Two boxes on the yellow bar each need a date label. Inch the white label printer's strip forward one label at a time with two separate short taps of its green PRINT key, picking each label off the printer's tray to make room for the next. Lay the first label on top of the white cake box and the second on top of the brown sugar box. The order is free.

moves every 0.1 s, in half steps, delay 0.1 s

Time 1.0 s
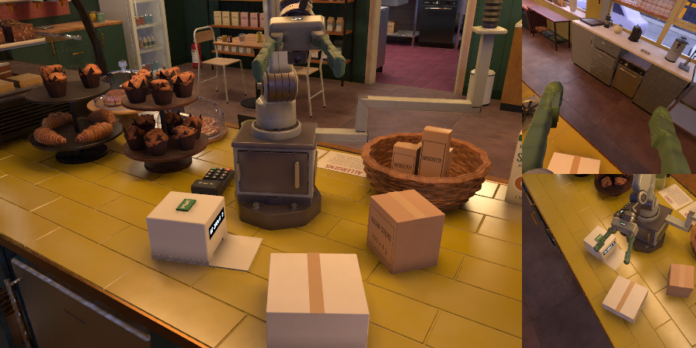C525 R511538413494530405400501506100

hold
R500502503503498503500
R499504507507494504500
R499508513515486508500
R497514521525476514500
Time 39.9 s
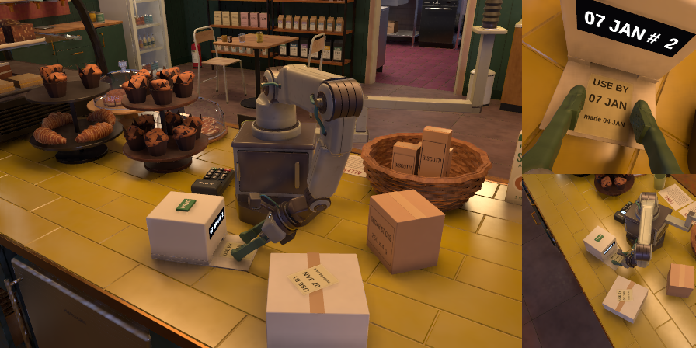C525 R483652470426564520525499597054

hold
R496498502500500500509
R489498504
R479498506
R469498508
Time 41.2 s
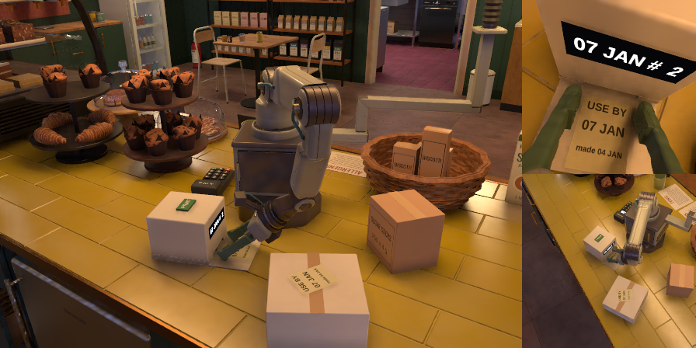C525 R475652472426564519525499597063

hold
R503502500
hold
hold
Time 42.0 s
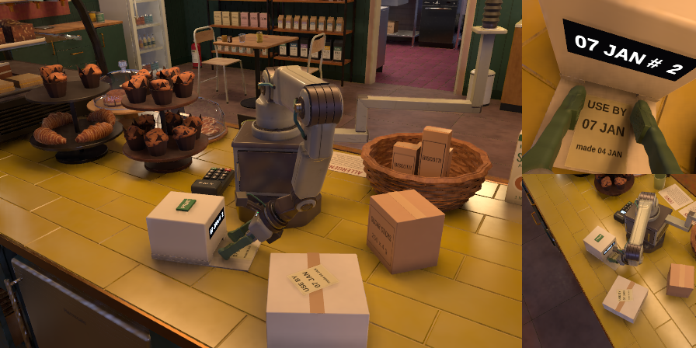C525 R476652472426564520525499597054

R512504495
R512504495
R511504496
R511504496
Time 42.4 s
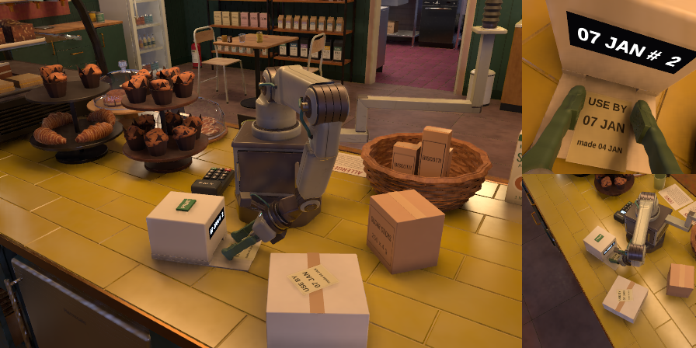C525 R478652471426564520525499597054

R510504495
R510504495
R511504496
R512504495
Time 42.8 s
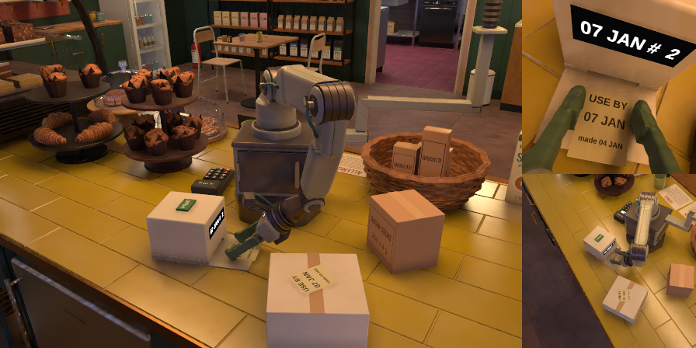C525 R480652471426564520525499597054

R512504495
R510504495
R507504495
hold
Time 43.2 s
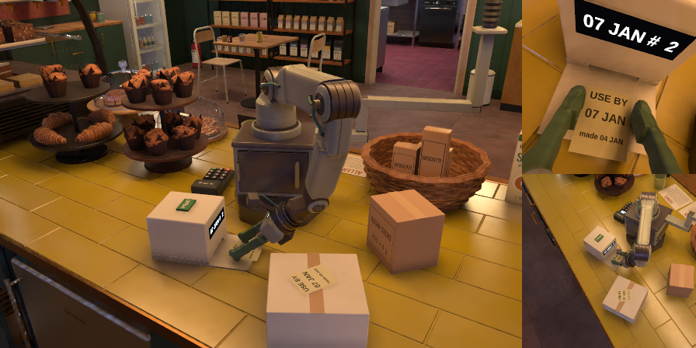C525 R482652470426564520525499597054

hold
R501504499
hold
R505504497
R511502496
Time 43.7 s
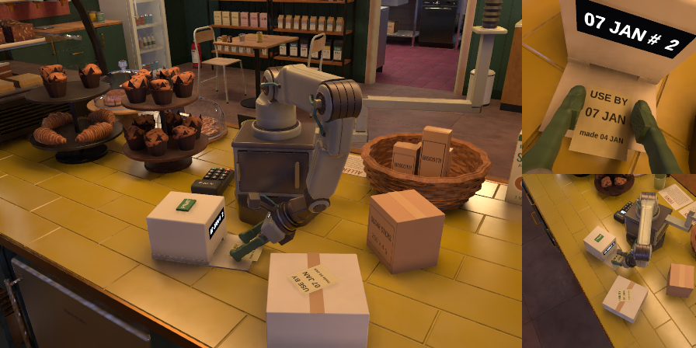C525 R482652470426564520525499597054

R512504495
R511504496
R512504495
R512504495
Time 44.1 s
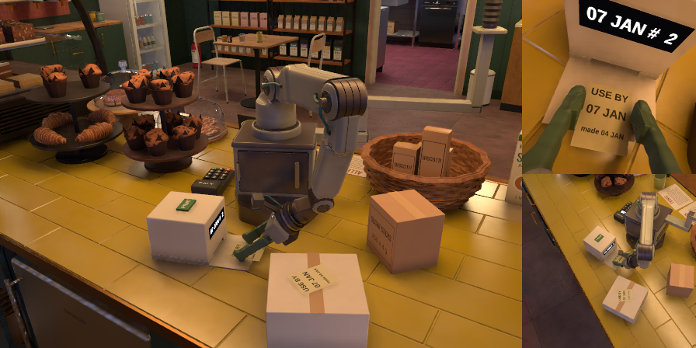C525 R485652470426564520525499597054

R512504495
R512502495499500499522
R510500495
R505496497
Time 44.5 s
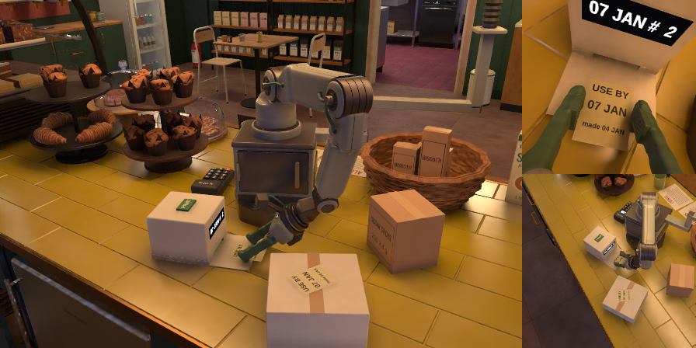C525 R487652469426564519525499597068

R514494496
R524496494
R524500494500502500500
R520502496
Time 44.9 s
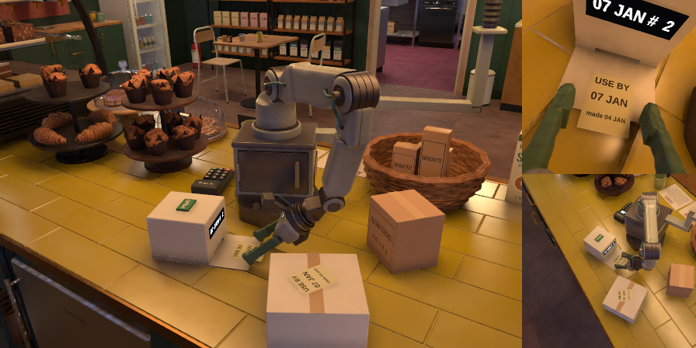C525 R491651468426564520526500597076

R511502496
hold
R500500500
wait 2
R500502500
R499506501
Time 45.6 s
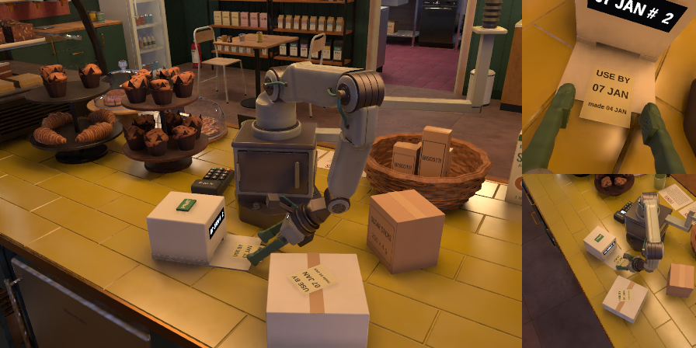C525 R492651467426564520526500597076

R499508501
R500506500
R501504501
R501504501
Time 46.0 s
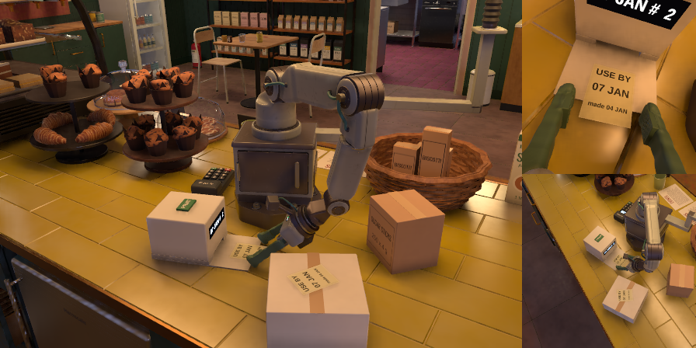C525 R492653468426564520526500597076

R500504500
hold
R500500500
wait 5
R500500500500502500486
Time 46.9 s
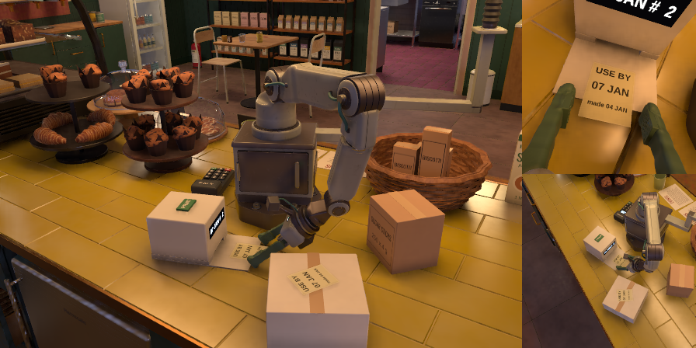C525 R493653468426564520526500597076

R501500499
hold
R500502500500500500496
hold
